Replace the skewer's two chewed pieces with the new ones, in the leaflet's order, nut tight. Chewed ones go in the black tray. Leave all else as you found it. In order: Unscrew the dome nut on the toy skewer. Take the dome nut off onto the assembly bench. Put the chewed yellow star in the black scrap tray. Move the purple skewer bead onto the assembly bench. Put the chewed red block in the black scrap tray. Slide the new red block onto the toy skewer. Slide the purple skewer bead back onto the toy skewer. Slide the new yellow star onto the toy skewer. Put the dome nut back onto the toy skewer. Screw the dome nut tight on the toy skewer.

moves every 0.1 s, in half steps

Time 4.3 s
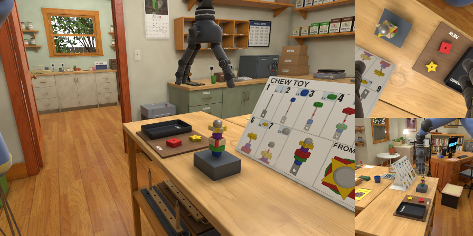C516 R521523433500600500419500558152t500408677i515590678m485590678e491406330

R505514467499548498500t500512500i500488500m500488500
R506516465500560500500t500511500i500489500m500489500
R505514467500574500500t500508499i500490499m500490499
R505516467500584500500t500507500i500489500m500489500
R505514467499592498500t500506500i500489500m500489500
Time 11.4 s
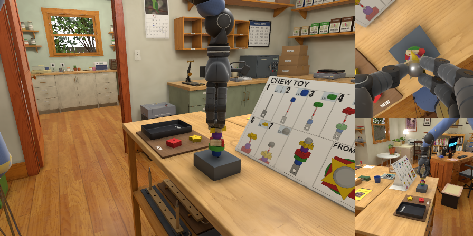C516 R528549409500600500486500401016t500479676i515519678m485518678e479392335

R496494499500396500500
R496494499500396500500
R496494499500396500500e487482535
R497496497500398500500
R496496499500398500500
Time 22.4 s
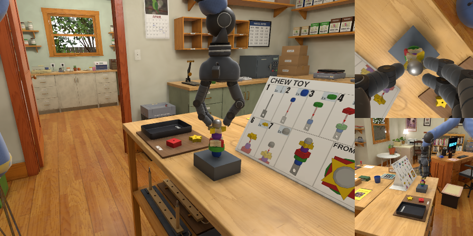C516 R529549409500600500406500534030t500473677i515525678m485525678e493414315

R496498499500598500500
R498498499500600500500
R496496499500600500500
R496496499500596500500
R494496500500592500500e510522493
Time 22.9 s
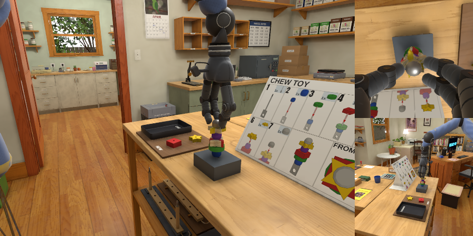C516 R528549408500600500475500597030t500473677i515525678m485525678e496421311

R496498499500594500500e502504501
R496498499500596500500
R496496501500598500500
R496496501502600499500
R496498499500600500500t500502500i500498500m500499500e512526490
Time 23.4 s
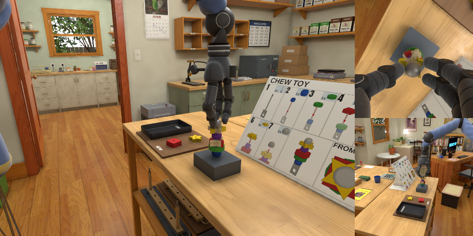C516 R528549409500600500559500581029t500473677i515525678m485525678e498425309

R496498499500600500500t500505500i500494500m500496500
R494498502500600500500
R495498504500580500500t500505500i500494500m500496500
R496498501500544500500t500505500i500494500m500496500
Rt500499500i500494500m500501500
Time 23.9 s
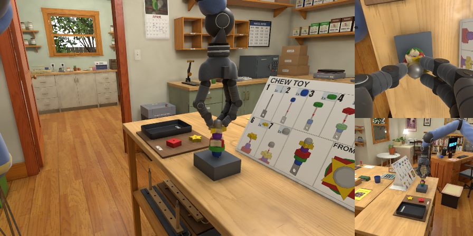C516 R528549409500600500596500529019t500478677i515518679m485522678e500429308

Rt500502499i500498499m500499500
Rt500506498i500496498m500496499
R498498499t500510497m500494499
R498498499500482500500i500495498m500494498
R498496499500444500500t500509497i500494498m500493498
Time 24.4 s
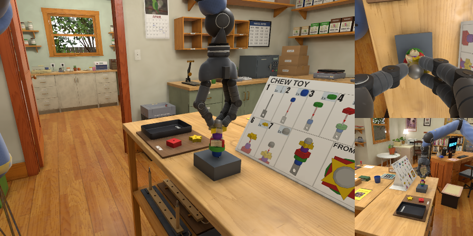C516 R528549409500600500592500538017t500480676i515517678m485522678e500429308

R497496497499414498500
R499498496499402498500t500509497i500493498m500492498e492478507
R499496498500402500500t500511496i500492497m500490497
R499496498500400500500
R500498500500400500500
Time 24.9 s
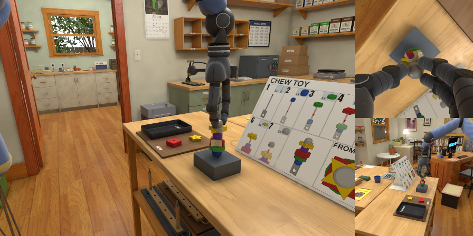C516 R528549408500600500538500593016t500480676i515516678m485521678e497423310

R500496500500400500500
R498498501500400500500
R498498501500400500500e489476513
R498496501500400500500
R498496501500400500500
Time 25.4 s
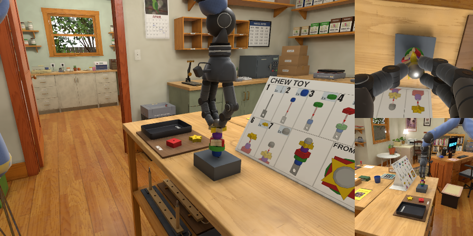C516 R529549408499600500443500582016t500480676i515516678m485521678e494416314

R498498501500402500500
R498498501499402498500
R498498501500400500500
R496498501500400500500e489478518
R498498501500400500500
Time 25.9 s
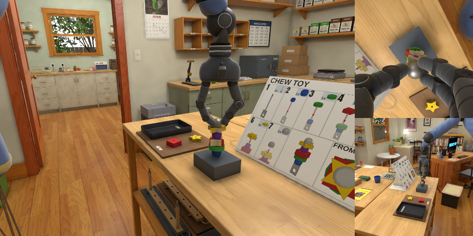C516 R529549409500600500401500515016t500480676i515516678m485521678e491409318

R496498501500398500500
R496498501500398500500
R496498501500396500500e488476522
R496498501500396500500
R494498502500396500500
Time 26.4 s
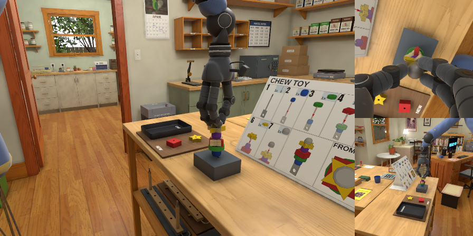C516 R529549409500600499435499424016t500480676i515516678m485521678e486402325

R494498500500396500500
R495498497500396500500e485476527
R496498499500396500500
R494498500500396500500
R494496500500396500500
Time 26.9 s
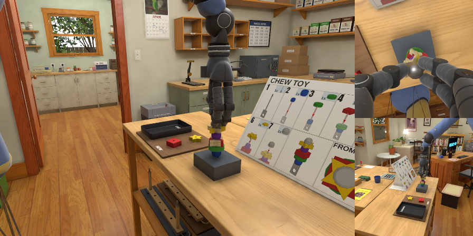C516 R528549409500600500524500403016t500480676i515516678m485521678e481395332

R495498497500398500500
R497498497500396500500e486478531
R496496499500396500500
R496496499500396500500
R496498499500398500500t500509497i500495498m500492497
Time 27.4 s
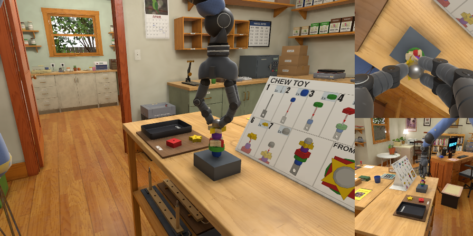C516 R528549409500600500593500462016t500480676i515516678m485521678e476388340

R497498497500430500500t500504499i500498499m500497499
R497496497500468500500t500499500i500501500m500501500e508510493
Rt500498500i500502500m500502500e518520476
R498498499500504500500t500497500i500503500m500503500e522524475
R498498501500540500500t500496500i500504500m500504500
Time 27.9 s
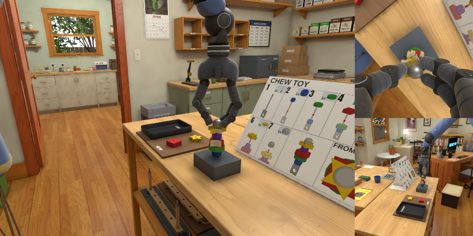C516 R528549409500600500598500481022t500477677i515519678m485524678e477389338

R498496501500578500500t500495500i500508500m500504500
R499496502500600500500t500497500m500501500
R497496503499604498500i500504500
R498498501499604498500
R498496501500604500500m500499500
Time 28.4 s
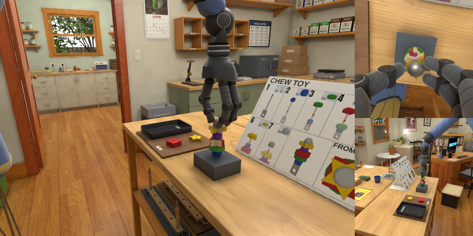C516 R528549409500600500546500411030t500473677i515525678m485526678e482396330

R498498501502604499500
R498498501500604500500e523528479
R498498499500606500500
R498496501500604500500
R498496499500604500500
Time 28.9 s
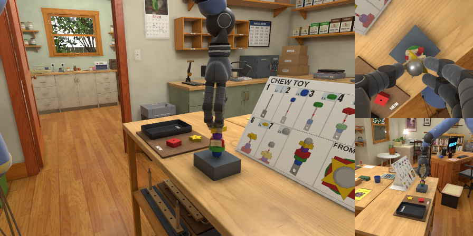C516 R528549409499600500463500407030t500473677i515525678m485525678e487403323

R499496498500602500500
R499498498499600498500
R499498498500598500500e519528486
R498498499500598500500
R496496499500600500500
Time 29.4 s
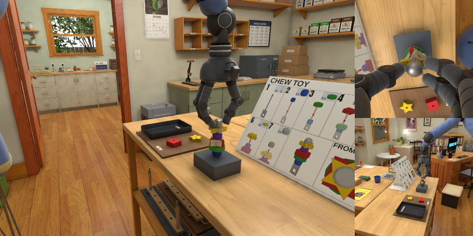C516 R529549409500600500402500481030t500473677i515525678m485525678e491410317

R496498499500600500500
R498496499500600500500
R498498499500600500500
R498498499500600500500
R495496497500600500500
